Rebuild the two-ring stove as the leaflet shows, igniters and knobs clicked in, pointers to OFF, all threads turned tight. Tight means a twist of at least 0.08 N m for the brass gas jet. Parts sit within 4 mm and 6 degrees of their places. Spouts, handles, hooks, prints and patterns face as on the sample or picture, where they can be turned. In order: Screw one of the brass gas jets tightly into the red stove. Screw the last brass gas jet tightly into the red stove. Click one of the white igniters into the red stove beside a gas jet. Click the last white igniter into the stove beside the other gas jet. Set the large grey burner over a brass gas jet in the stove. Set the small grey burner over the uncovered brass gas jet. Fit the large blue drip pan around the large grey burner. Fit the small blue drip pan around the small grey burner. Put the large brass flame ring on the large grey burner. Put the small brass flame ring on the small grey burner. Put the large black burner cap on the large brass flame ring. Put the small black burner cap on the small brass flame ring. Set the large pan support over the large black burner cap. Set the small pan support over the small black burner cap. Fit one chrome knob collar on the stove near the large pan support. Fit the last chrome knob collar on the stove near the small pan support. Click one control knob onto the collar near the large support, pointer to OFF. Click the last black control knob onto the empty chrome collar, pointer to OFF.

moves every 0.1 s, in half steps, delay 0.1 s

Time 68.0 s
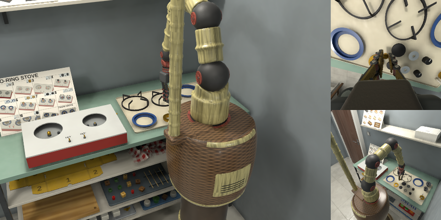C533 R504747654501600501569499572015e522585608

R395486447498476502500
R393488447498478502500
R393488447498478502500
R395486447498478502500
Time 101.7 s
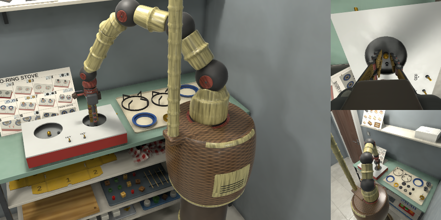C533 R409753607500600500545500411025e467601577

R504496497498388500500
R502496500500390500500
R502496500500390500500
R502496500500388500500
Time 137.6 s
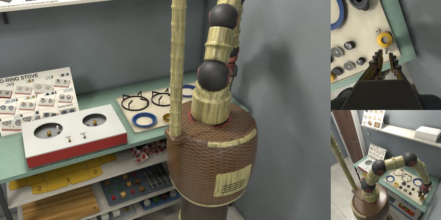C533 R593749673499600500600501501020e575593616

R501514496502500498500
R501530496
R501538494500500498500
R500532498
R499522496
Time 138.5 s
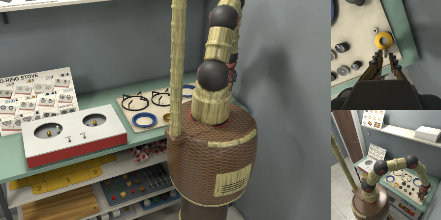C533 R593758672500600500600500501020e575599619

hold
R500496498
hold
hold
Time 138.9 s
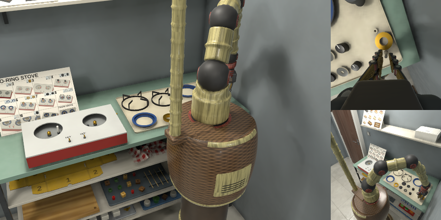C533 R593758672500600501600500501019e575600619

hold
hold
hold
R497480496498500500500
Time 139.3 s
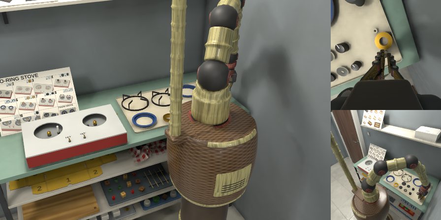C533 R593758672500600501600500501007e575599619

R495462497
R487452494
R471458487
R443464477
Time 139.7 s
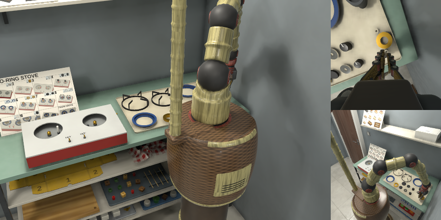C533 R592752672500600500600500501007e574595617

R420470469
R400476461
R393480458
R391484458
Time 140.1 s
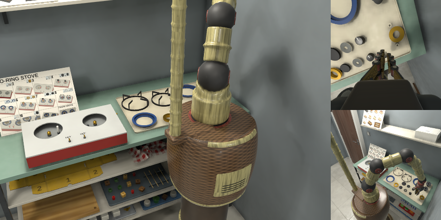C533 R580747668500600500600500501007e565588613

R391486458
R391486458
R391486458
R391488458
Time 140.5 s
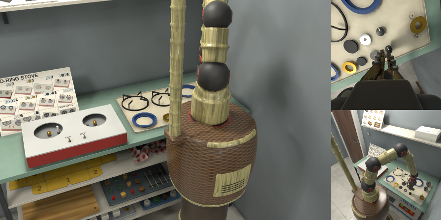C533 R556744659501600500600499501007e552583609

R389488458
R389488458
R390486460
R392486460
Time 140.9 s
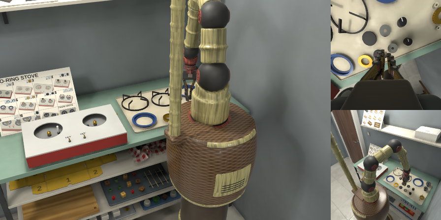C533 R533742651501600500600499501007e539579605

R392486460
R391488458
R391488458
R392486460
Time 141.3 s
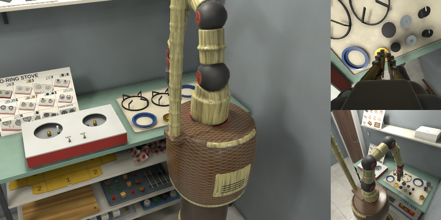C533 R511740643501600500600499501007e526577599

R392486462
R390486462
R392486462
R392486462
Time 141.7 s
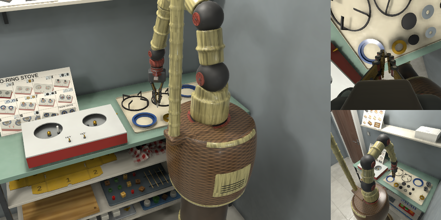C533 R489738635501600500600499501007e514576593

R394488460
R392488460
R392486462500502502500
R390486462
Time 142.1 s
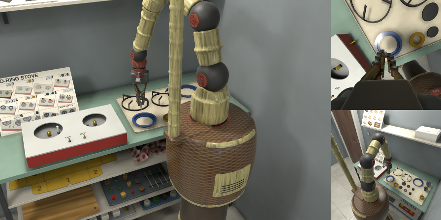C533 R470736628501600500600499501007e502577587

R392488460
R392486462
R392486462
R392486462
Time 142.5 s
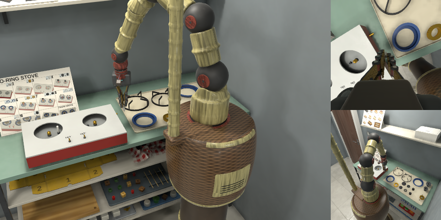C533 R444734620501600501600499500007e491579581

R392486460
R394488460
R394490462
R398494463
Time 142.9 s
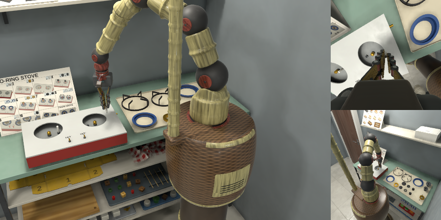C533 R425732613500600500600500500007e481583575

R407498465
R428506472
R450512480
R474510488
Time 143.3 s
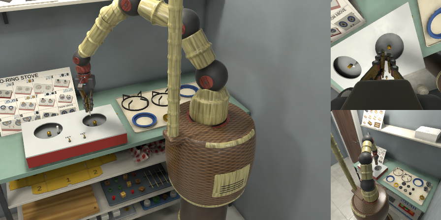C533 R403732605501600500600499500007e471590572

R491506495
hold
R506500499
hold
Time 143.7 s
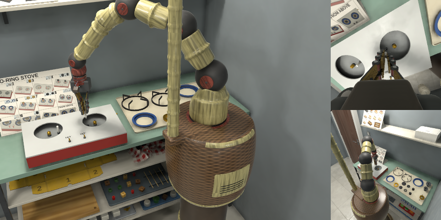C533 R399735604500600500600500500007e469593571

hold
hold
hold
R506496501
hold
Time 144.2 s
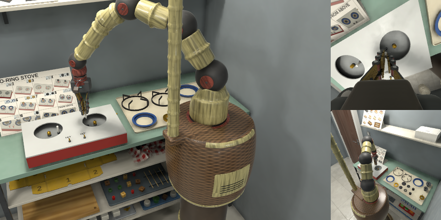C533 R399735604500600500600500500007e469593571

hold
hold
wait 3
R503514495500500498500
R505532493500498498500
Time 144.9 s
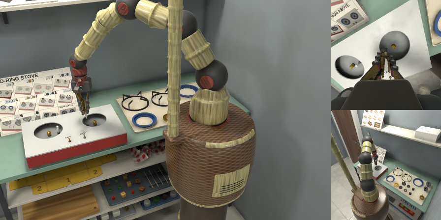C533 R399735604500600500600500500007e469593571

R507544493
R504538497
R504530499
R502518500
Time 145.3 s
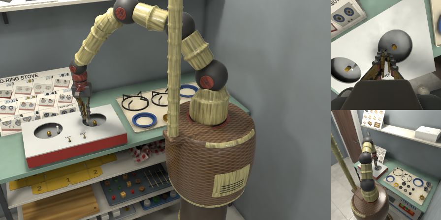C533 R400743603501600500600499501007e466598572

R504512499
R504508497
hold
hold
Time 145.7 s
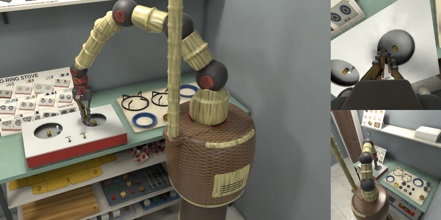C533 R400747603501600500600499501007e465600573

R504496499
hold
hold
R502496500500500500510
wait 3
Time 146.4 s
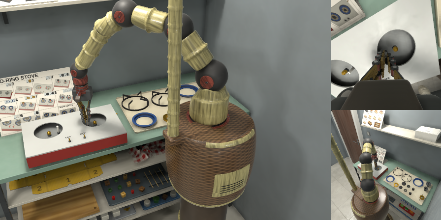C533 R399747603501600500600499501007e465601573

hold
R504496497
hold
hold
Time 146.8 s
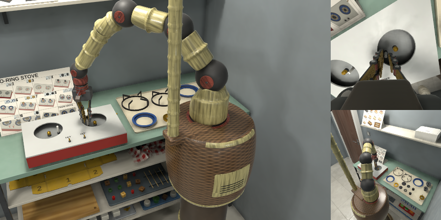C533 R400747603501600500600499501017e465601573

hold
R504484499500500502500
R504474499
R504466499
R506472499
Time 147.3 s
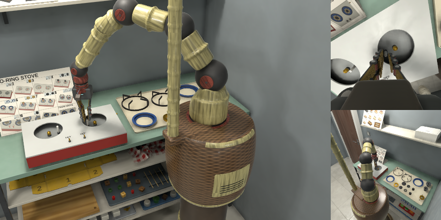C533 R400744603500600500600500501017e466599573

R504482499
hold
hold
R502496500500500502483
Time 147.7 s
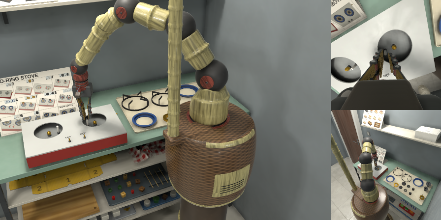C533 R400742603500600500600500501017e467597572

hold
hold
hold
hold
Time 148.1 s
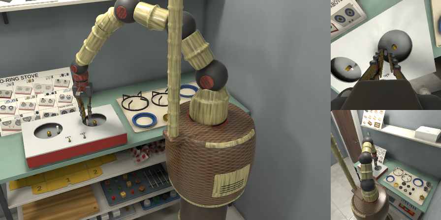C533 R400742603499600500600501501017e467596572

hold
hold
hold
R504498497
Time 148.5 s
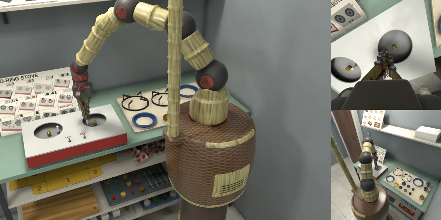C533 R400742603499600500600501501000e467596572

R504508497
R504520499
R504522499
R504516499500500500500
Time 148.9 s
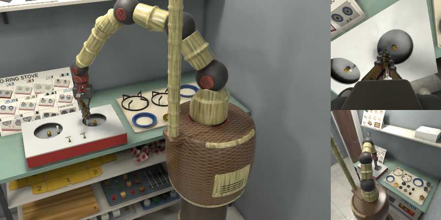C533 R400745603499600500600501501000e466598572

R506514497
R508518497
R509524494
R511530494
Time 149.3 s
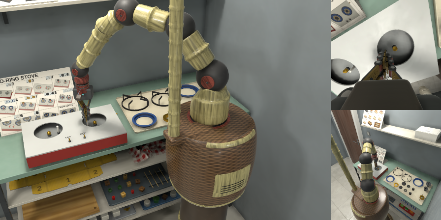C533 R400745603499600500600501501000e465599573

R511532494
R511530494
R510520496
R508510497
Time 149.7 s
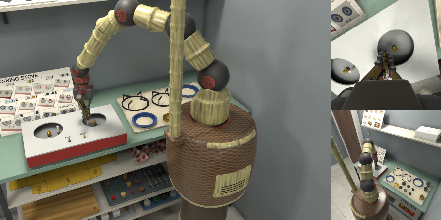C533 R400745603498600501600502501000e465600573

R506498497
R504490497
R504488497
hold
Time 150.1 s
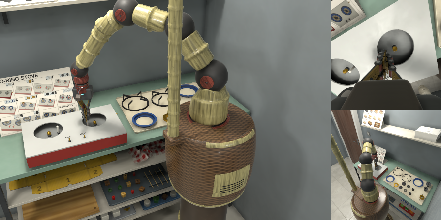C533 R400745603500600500600500501000e466599573

hold
R504494499
hold
hold
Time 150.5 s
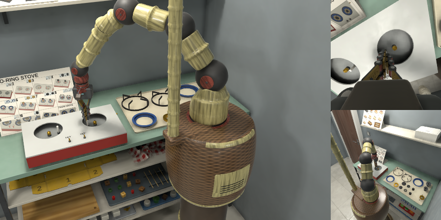C533 R400744603500600500600500501000e466598572

R502498500
R502502500
R504506497
R506510497
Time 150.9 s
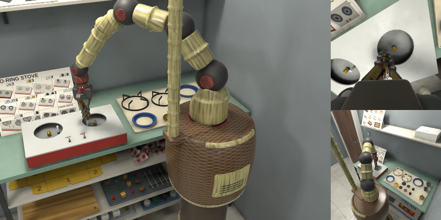C533 R400745603500600500600500501000e466599573

R506512497
R508518497
R509524494
R511530494
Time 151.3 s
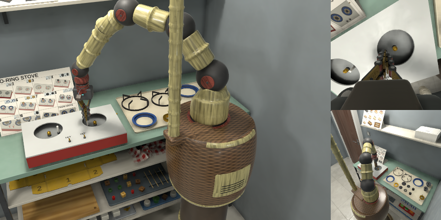C533 R400745603499600500600501501000e465599573

R511536494
R513542494497500496500
R513544494
R513542494
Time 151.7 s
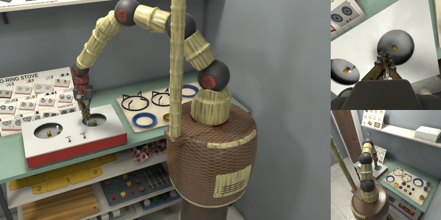C533 R400745603499600500600501501000e465600573

R511530494
R508516497
R506502497
R504490497
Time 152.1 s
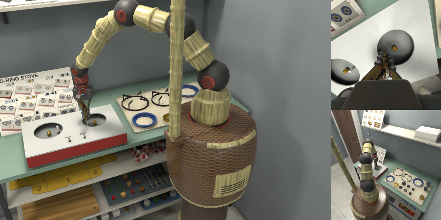C533 R400745603500600500600500501000e465600573

R504488497
hold
R508492497
hold
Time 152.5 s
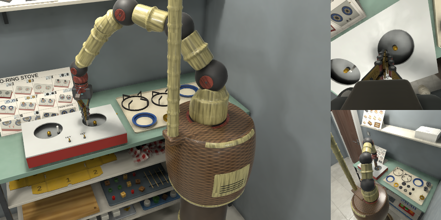C533 R400745603500600499600500501000e466599573

hold
hold
hold
R502500500
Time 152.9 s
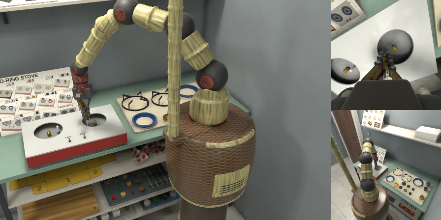C533 R400744603500600500600500501000e466599573

R502502500502500500500
R504508499
R506512497
R508516497
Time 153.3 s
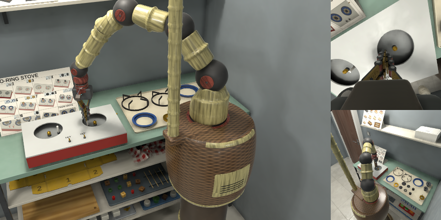C533 R400745603500600500600500501000e465599573

R510524496
R511530496
R511538494
R513544494
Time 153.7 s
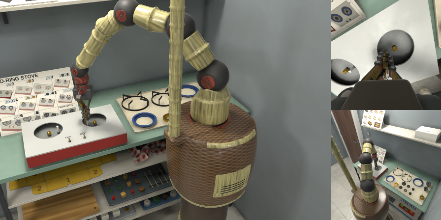C533 R400745603499600501600501501000e465600573

R515550493
R515552493
R515550493
R511536494
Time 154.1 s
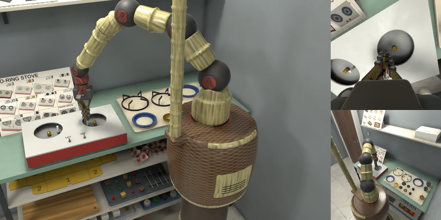C533 R400745603499600501600501501000e464601573

R508520497
R506506497
R504492499
R504490499
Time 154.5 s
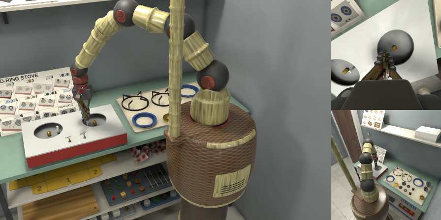C533 R400745603501600500600499501000e465600573

hold
R502490498
hold
hold
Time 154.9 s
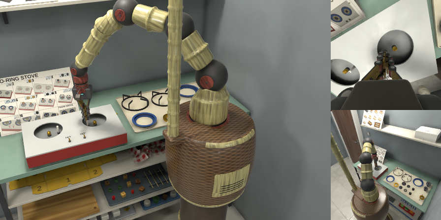C533 R400745603501600500600499501000e465599573

R502480500500500502540
R507466503501500504540
R523460514501500504540
R546468529498500500540
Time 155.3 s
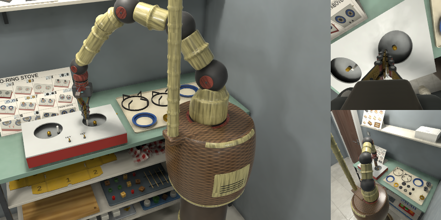C533 R400741604499600501600501501001e467596572

R568478551498500500540
R582486565500500500540
R592494571500500500540
R594496571500500500540
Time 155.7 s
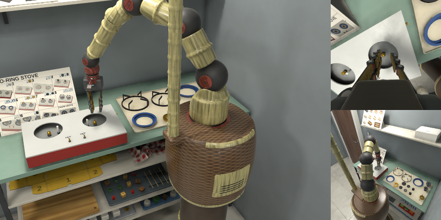C533 R412737613499600500600501501029e475591577

R596500571500500498540
R594500571502500498533
R594502573
R594502573
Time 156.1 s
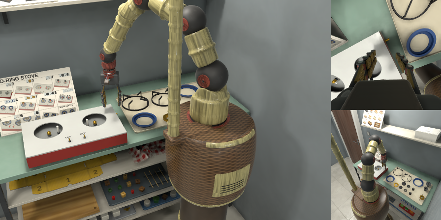C533 R432738629499600500600501501070e484588586

R594500573
R594500571
R594500573
R594502573
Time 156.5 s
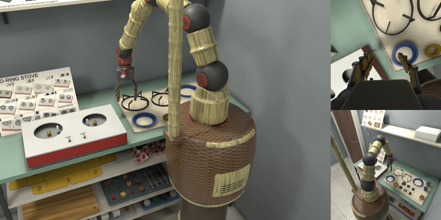C533 R451739644499600500600501501080e494587594

R594500573
R594500571
R594500571
R594502573500502500500
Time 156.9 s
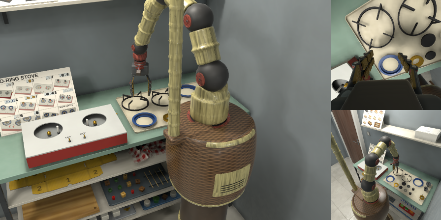C533 R470739659499600500600501501080e504587603

R594502573
R594500573
R594500571
R594502571
